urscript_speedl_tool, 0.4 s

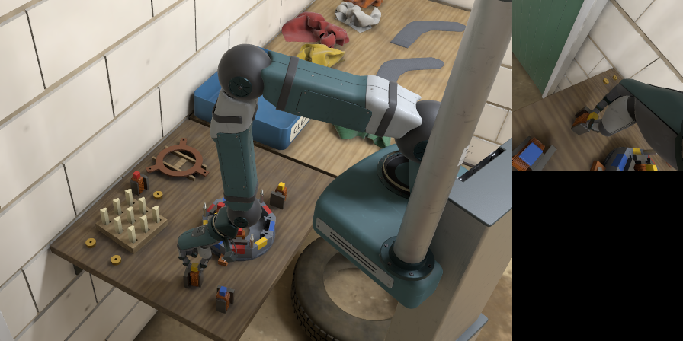R -94 1143 873, 0 100 -3, -98 0 22, 4, tips 15 33 124, 16 58 126, 6 44 69. Base. Camera 1214, 3 68 73, 100 -5 0

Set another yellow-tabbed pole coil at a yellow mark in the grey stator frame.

speedl(in_tool([-0.007, -0.006, -0.029, -0.10, 0.43, 0.64]), a=5)
rq_move(255)
set_thumb([0.000, 0.000, 0.000])
set_index([0.000, 0.000, 0.000])
set_middle([0.000, 0.000, -0.005])
set_base([0.000, 0.000, 0.000])
